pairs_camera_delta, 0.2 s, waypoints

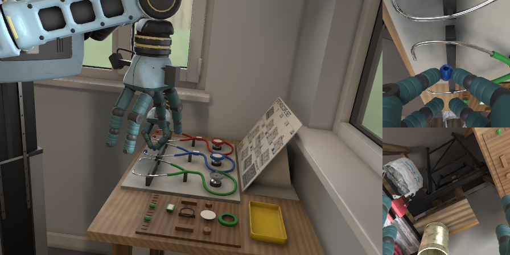R -76 9 552, -10 95 31, 54 -21 81, 112, tips 19 -66 131, 19 66 131, -19 66 131, -19 -66 131. L -131 63 1126, -15 97 -16, 98 13 -12, 9, tips 18 12 131, 19 -13 131, -19 -10 130, -19 11 130. Base. Camera 522, 9 -95 -31

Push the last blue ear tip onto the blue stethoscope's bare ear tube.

R: position x=+0 y=+0 z=+0 rotation rx=-0.1 ry=+0.0 rz=-0.1 | L: position x=-19 y=-17 z=+61 rotation rx=+0.2 ry=-1.9 rz=-0.6 grip=-2 thumb thumb_x=+0 thumb_y=-2 thumb_z=-1 index index_x=+0 index_y=+1 index_z=+0 middle middle_x=+0 middle_y=-1 middle_z=+0 ring ring_x=+0 ring_y=+1 ring_z=+0 | base forward=+0 left=+0 turn_left=+0.0
